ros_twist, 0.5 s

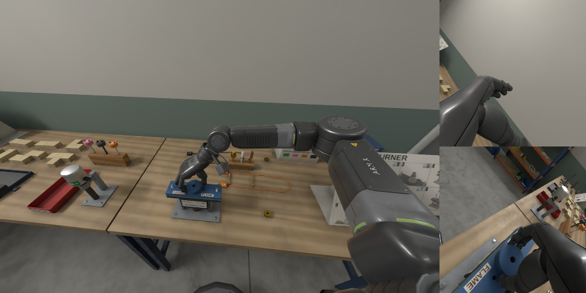R 425 -16 973, 1 -1 -100, 4 100 -1, 48, tips 15 15 125, 24 78 125, 6 78 125, -10 43 56, -22 42 51. L 333 185 1447, 71 -70 -8, -70 -68 -19, 96, tips 15 12 123, 21 -106 124, 4 -106 125, -13 -107 122, -28 -104 102. Base. Head -15 38. Camera 83 -21 1430, 75 -21 -63, -26 -97 1

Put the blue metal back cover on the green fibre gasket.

right_twist: {linear: {x: 0.000, y: 0.000, z: 0.000}, angular: {x: 0.00, y: 0.00, z: 0.00}}
right_gripper: {position: 0.062}
right_thumb: {thumb_x: 0.000, thumb_y: -0.013, thumb_z: 0.000}
right_index: {index_x: 0.000, index_y: 0.015, index_z: 0.000}
right_middle: {middle_x: 0.002, middle_y: 0.018, middle_z: 0.000}
right_ring: {ring_x: 0.001, ring_y: -0.002, ring_z: 0.008}
right_little: {little_x: 0.000, little_y: -0.002, little_z: 0.005}
left_twist: {linear: {x: 0.000, y: -0.001, z: 0.000}, angular: {x: 0.00, y: 0.00, z: 0.00}}
left_gripper: {position: 0.096}
left_thumb: {thumb_x: 0.000, thumb_y: 0.000, thumb_z: 0.000}
left_index: {index_x: 0.000, index_y: 0.000, index_z: 0.000}
left_middle: {middle_x: 0.000, middle_y: 0.000, middle_z: 0.000}
left_ring: {ring_x: 0.000, ring_y: 0.000, ring_z: 0.000}
left_little: {little_x: 0.000, little_y: 0.000, little_z: 0.000}
cmd_vel: {linear: {x: 0.000, y: 0.000}, angular: {z: 0.000}}
head: {pan: 0.00, tilt: 0.00}
